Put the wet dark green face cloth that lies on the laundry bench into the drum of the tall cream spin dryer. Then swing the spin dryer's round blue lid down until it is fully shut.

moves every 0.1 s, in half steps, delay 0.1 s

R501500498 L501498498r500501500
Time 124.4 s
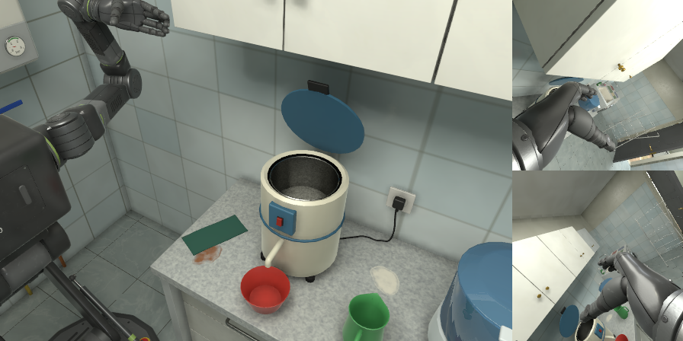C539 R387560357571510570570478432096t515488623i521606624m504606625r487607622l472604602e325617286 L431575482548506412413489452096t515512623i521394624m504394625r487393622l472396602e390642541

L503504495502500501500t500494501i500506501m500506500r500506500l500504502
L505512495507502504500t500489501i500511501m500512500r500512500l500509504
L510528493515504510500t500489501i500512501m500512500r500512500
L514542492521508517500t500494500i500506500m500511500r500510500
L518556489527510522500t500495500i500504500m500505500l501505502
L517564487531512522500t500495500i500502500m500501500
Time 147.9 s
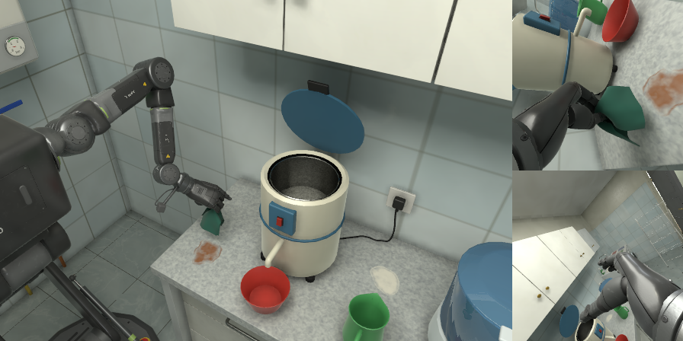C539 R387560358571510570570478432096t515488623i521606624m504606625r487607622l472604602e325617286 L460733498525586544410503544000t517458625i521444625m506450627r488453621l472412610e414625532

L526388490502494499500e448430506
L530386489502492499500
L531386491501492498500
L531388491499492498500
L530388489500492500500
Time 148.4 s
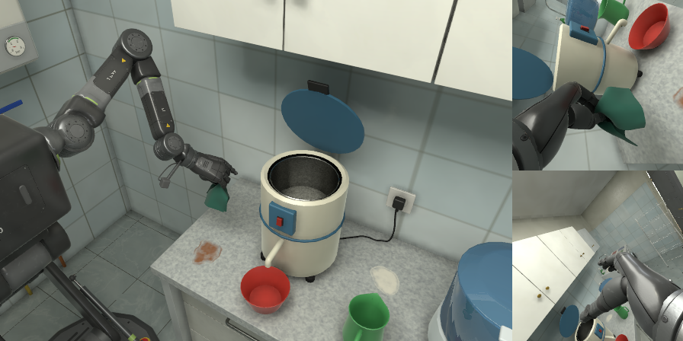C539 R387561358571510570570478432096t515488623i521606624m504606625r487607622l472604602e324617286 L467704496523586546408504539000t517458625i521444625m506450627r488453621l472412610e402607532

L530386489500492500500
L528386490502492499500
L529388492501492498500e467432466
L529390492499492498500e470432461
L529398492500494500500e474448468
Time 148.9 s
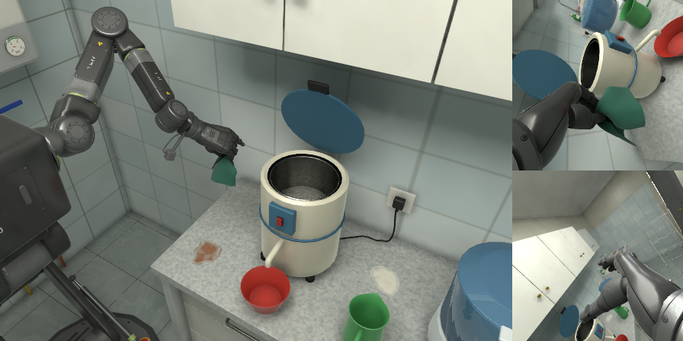C539 R387561357571510570570478432096t515488623i521606624m504606625r487607622l472604602e325617286 L474676495520585548405505532000t517458625i521444625m506450627r488453621l472412610e393591525

L524412491500494500500e481480491
L517438493e488510510
L512460497e495522518
L506482498e499518513
hold
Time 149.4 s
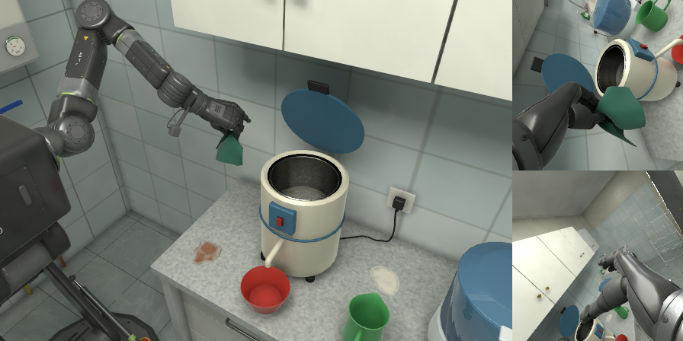C539 R387560357571510570570478432096t515488623i521606624m504606625r487607622l472604602e324617286 L479659493519585548404505529000t517458625i521444625m506450627r488453621l472412610e390591526

L501498498
hold
hold
hold
hold
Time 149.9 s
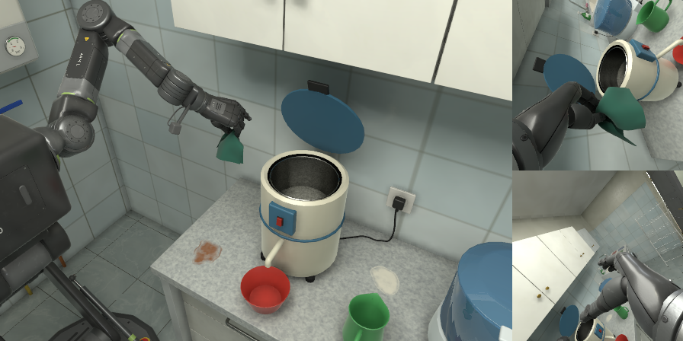C539 R387561357571510570570478432096t515488623i521606624m504606625r487607622l472604602e324617286 L479659493519585548404505529000t517458625i521444625m506450627r488453621l472412610e390591526

Le502508506
Le506532521
Le509556533
Le512568536
Le514570534
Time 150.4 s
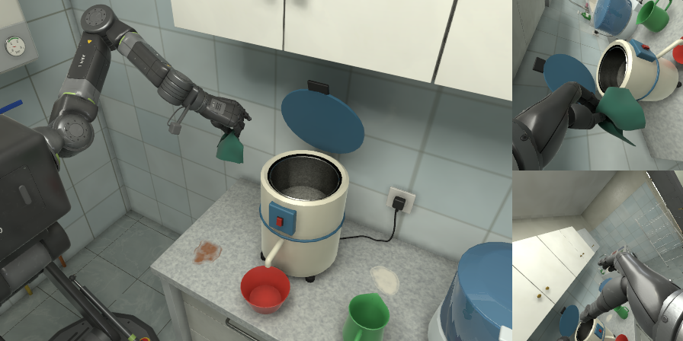C539 R387561357571510570570478432096t515488623i521606624m504606625r487607622l472604602e324617286 L479659493519585548404505529000t517458625i521444625m506450627r488453621l472412610e392600531

Le514568529
Le515566525
Le516560518
hold
hold
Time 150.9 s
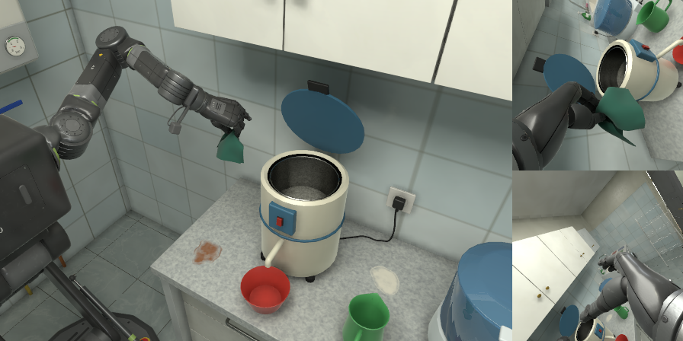C539 R387561358571510570570478432096t515488623i521606624m504606625r487607622l472604602e324617286 L479659493519586548404505529000t517458625i521444625m506450627r488453621l472412610e395615537

hold
hold
hold
L511498495500498500500
L522496490
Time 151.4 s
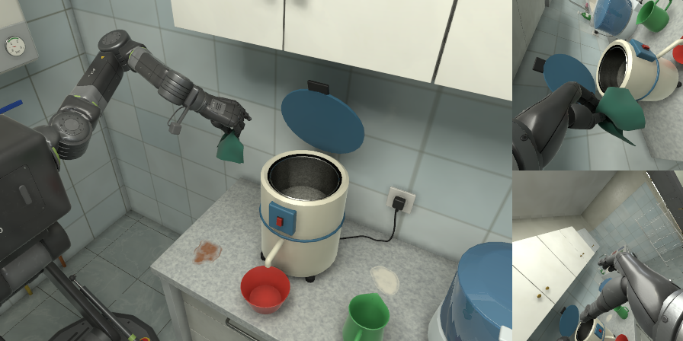C539 R387561357571510570570478432096t515488623i521606624m504606625r487607622l472604602e324617286 L479659493519585548404505529000t517458625i521444625m506450627r488453621l472412610e396615537

L541492482
L558488477
L579486470
L596486465502500499500
L606490462501498498500
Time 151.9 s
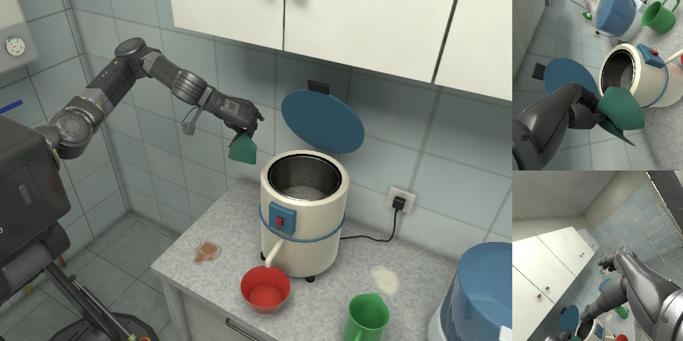C539 R387561357571510570570478432096t515488623i521606624m504606625r487607622l472604602e324617286 L493656488518586548404505528000t517458625i521444625m506450627r488453621l472412610e415626532

L608498461501496498500
L606506464501494498500e612616410
L598514466503492497500
L584526472503492495500
R497498497 L569544479503494495500
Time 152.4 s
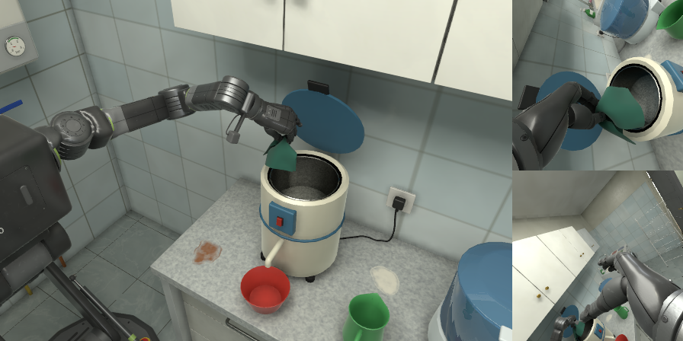C539 R388561357571510570570478432096t515488623i521606624m504606625r487607622l472604602e325617286 L519658480516585550403505523000t517458625i521444625m506450627r488453621l472412610e440651512

L551560488503496495500
L534572495
L519584501
L510588506
L506584507
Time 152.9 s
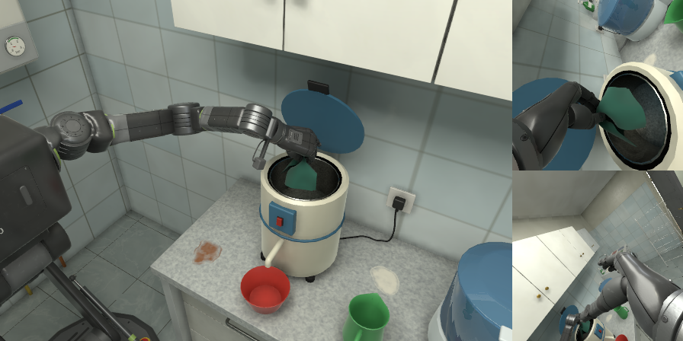C539 R388561357571510570570478432096t515488623i521606624m504606625r487607622l472604602e325617286 L529676478516585551402506521000t517458625i521444625m506450627r488453621l472412610e441657510

L504578505
L502564501
L500548500
L500530500
L500518500
